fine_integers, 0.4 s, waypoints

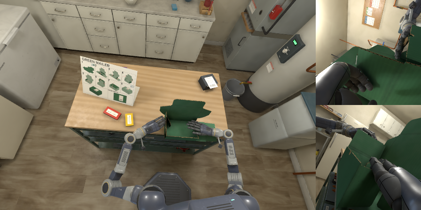R 496 -94 892, 0 64 -77, 27 74 62, 28, tips 52 105 74, 27 143 97, 4 154 102, -17 145 97, -40 123 85. L 524 169 990, 71 -47 -53, -1 74 -67, 23, tips 17 -36 121, 21 -71 125, 4 -77 124, -13 -84 122, -28 -86 109. Base. Camera 158 255 1972, 45 -6 -89, 5 -99 9
49601,-9371,89212,-3847,-28414,-10356,2846,5189,10498,7406,2670,14335,9674,437,15353,10166,-1714,14505,9714,-4005,12323,8483,52441,16922,99045,-3624,22318,-8503,2289,1670,-3613,12082,2072,-7081,12463,426,-7722,12416,-1254,-8415,12165,-2752,-8586,10940,0,0,0

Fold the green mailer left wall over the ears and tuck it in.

49521,-9277,88010,-4081,-27941,-9999,2925,5364,10367,7523,2707,14385,9659,430,15350,10171,-1706,14509,9708,-4315,11454,9334,52878,15259,99229,-3625,22321,-8484,5962,1526,-990,12459,2061,-8520,12486,429,-8392,12548,-1260,-8484,12155,-2724,-8671,10932,7,6,0
